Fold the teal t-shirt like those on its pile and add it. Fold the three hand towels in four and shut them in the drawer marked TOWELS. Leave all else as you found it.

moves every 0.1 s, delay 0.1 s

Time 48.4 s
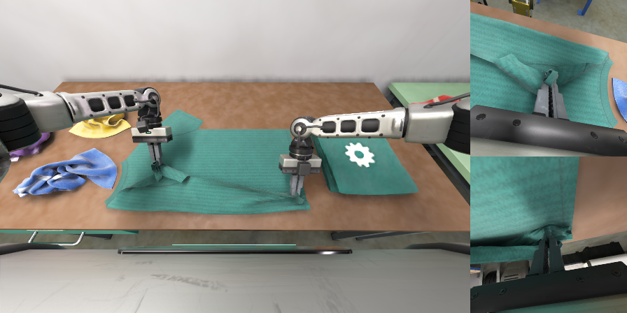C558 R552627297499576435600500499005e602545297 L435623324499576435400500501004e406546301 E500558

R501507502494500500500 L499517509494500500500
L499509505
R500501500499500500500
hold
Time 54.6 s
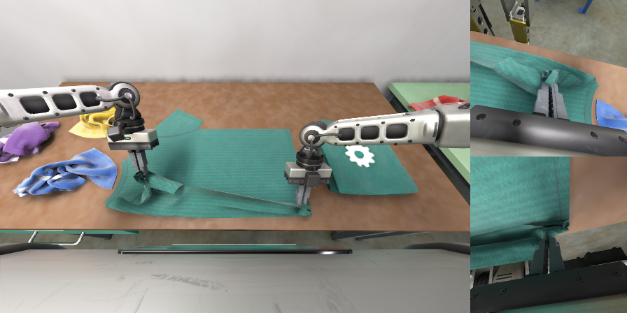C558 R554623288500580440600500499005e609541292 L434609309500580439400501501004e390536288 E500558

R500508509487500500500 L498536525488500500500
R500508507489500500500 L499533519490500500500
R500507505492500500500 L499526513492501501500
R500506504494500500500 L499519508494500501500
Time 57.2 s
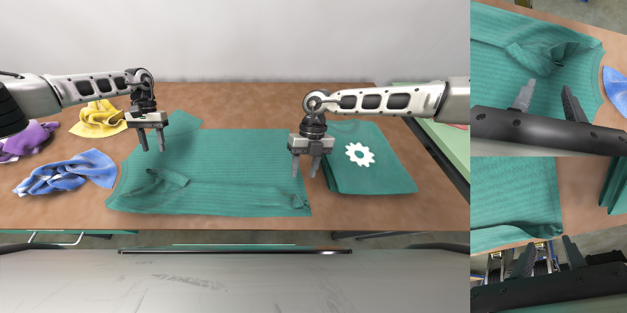C558 R556612308499585447600500499046e606535296 L434612333499585447400500502046e406540302 E500558

R500482523516500500500 L500482519516500499500
R500484523516500500500 L501485518516500500500
R500488521515500500500 L501488516515500500500
R500492518513500500500 L500491513513500500500
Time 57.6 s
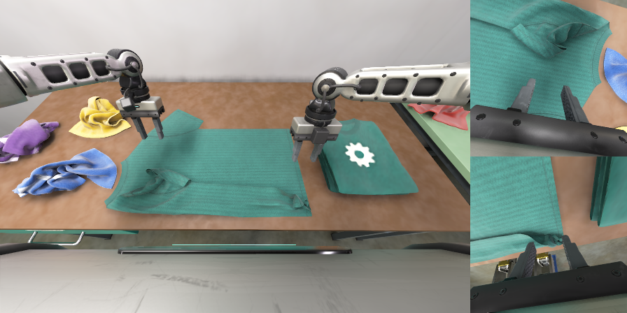C558 R556604318500595469600500499046e610528293 L434605341500595469400500502046e400532298 E500558

R500496514510500500500 L500495511510500500500
R500498511507500500500 L500498508507500500500
R500499506504500500500 L500499504
L500499501501500500500
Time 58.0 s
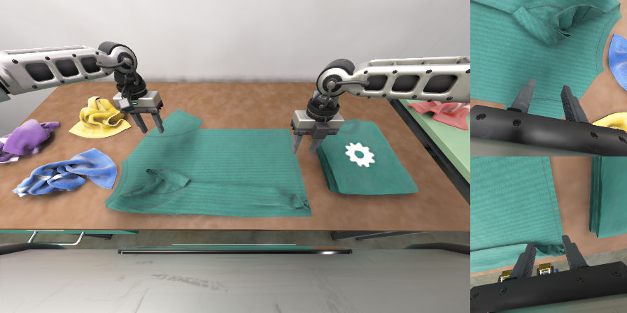C558 R556603323500598482600500499046e611526292 L434603345500598482400500501046e397530296 E500558

hold
hold
R498501486501500500493 L502501487501500500493
R495503471503500500481 L505503473503500500481
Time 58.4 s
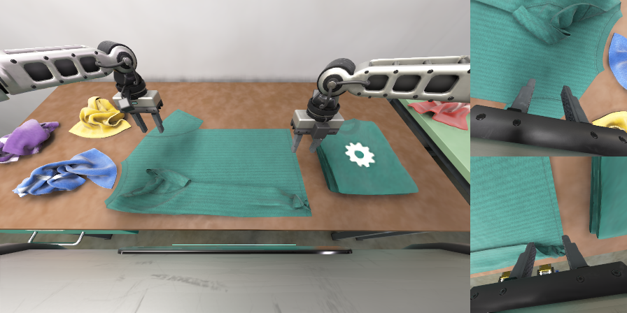C558 R556602323500599483600500499044e611526292 L434602344500598483400500501042e396530296 E500558

R493506458505500500500 L507506459505500500500
R492509452505500500488e512501487 L508509453506500500488
R491514453506500500500 L508514453506500500500
R491517457506500500491 L507517457506500500492
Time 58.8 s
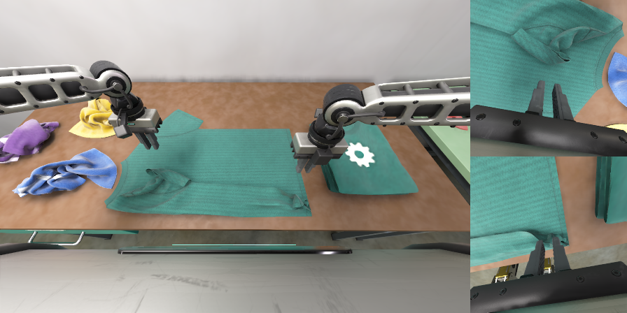C558 R553606305500600490600500499015e616527287 L437605327500600490400500502015e388530287 E500558

R492520462505500500500 L505520461505499500500
R492522467505500500495 L504522465505499500495
R492527471504500500500 L502528469504500500500
R492531475503500500500 L501533473
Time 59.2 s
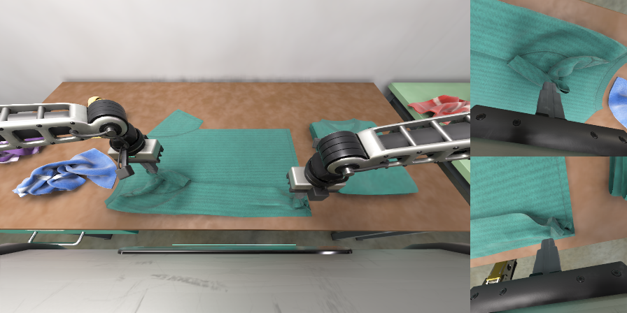C558 R549614290500600498600500499000e616533286 L439614311500600499400500501000e382533277 E500558

R494534483 L500535480e500509499
R497533491 L500534489500500500500
R500528498 L500528498
R503521503 L499520503
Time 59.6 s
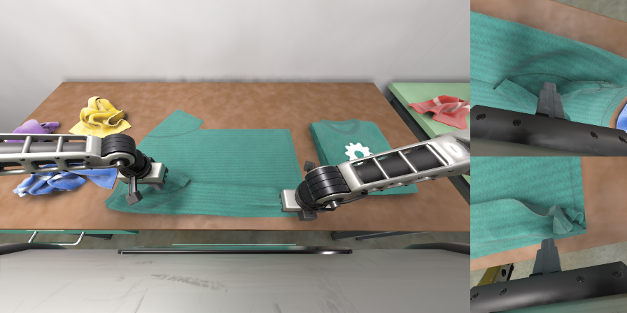C558 R547629283500600500600500499000e613543288 L439629304500600500400500501000e382538276 E500558

R505511508 L498510510
R507503511 L497503515
R509500515 L496500522
R510501517e504490499 L496500527
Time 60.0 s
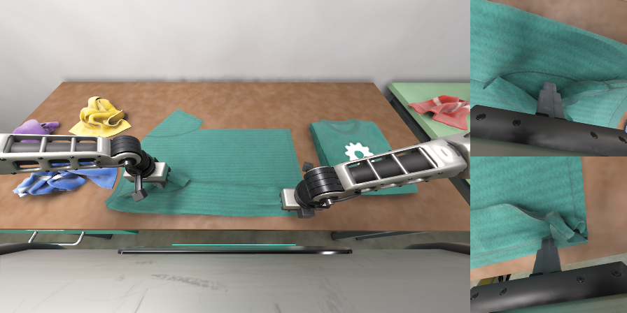C558 R549633287500600500600500499000e613545287 L438633309500600500400500501000e384540279 E500558

R511501519 L496500529
R512500519 L496500529
R513500519 L496500529
R512500519 L496500529
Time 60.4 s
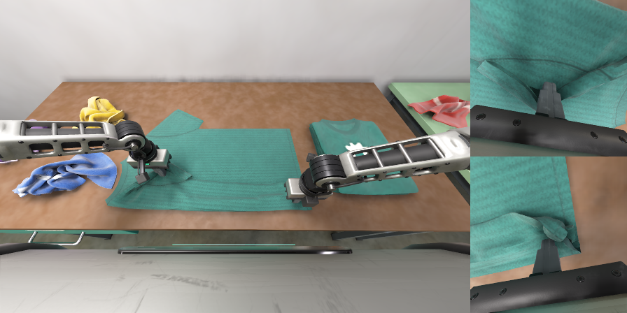C558 R554633294500600500600500499000e615541286 L436633321500600500400500501000e387540283 E500558

R513500519 L495500531
R515500520 L495500532
R516500520 L495500532
R515500520 L495500532
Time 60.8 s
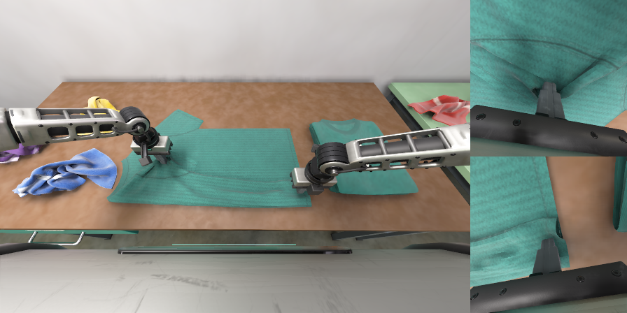C558 R560633303500600500600500499000e617538284 L434633334500600499400500501000e391541289 E500558

R513500519 L495500530
R511500519500500500510 L496500527501500500510
R507499518500500500507 L498499524502500500507
R503496517500500500511 L499497520502500500509
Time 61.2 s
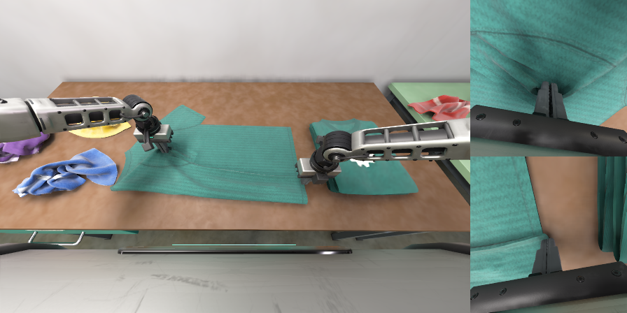C558 R565633311500600500600500499010e618536283 L433633346500600500400500501010e397543294 E500558

R500489516 L499490517503500500500e504494505
R499481516500500500506 L500482516504500500511e501488504
R499476514 L500478513504500500500e497487500
R499476511500500500503 L500478509504500500503e495490498
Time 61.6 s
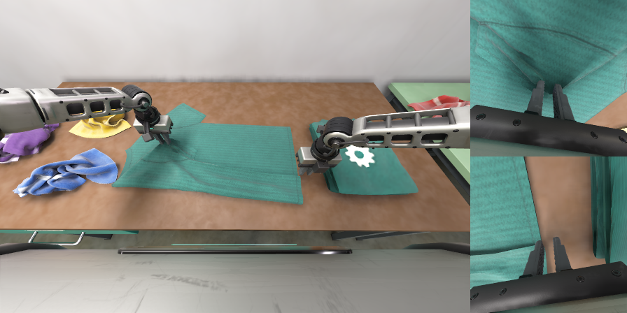C558 R566627318500600500600500499017e617534285 L433628354500600505400500501017e399541296 E500558

R499480508 L500481506503500500500
R498484506 L500486504502500500500
R499491504 L500493502
hold
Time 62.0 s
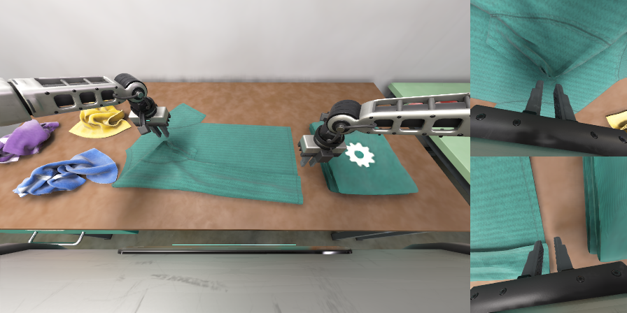C558 R565619321500600500600500499020e617530285 L433620356500600509400500501020e397537296 E500558

hold
hold
R499501499500504500500 L500500499500497500503
R498500498500509500503 L501500499500494500505
R497500497500514500500 L501500499499491500500
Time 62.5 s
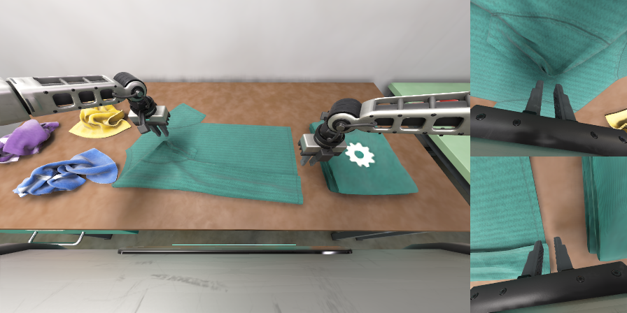C558 R565619321500600500600500497020e617530285 L433620356500600509400500499023e397537296 E500558

R497500496500517499500e499498502 L502500499499488500500
R497501496500519500500 L502500499499487499500
R496500496500519500505 L502500499499487499505
R497500496500519500500 L502500498499487499500
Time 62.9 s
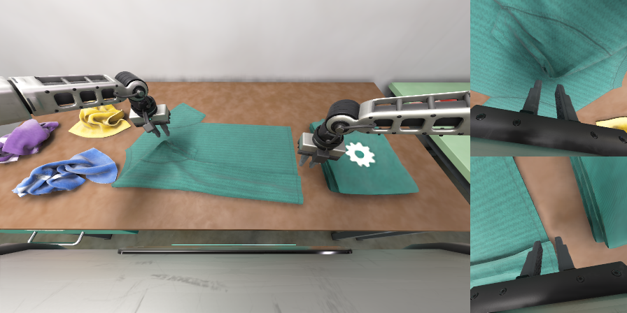C558 R564619320500600500596500473023e617529285 L434620356499600507401501483025e398537296 E500558

R497501497500518500500 L502500498498487500500
R497502497500518500500 L501500499498487500500
R496501497500519500504 L501500499499487499505
R496501497500519500500 L501500498499487499500
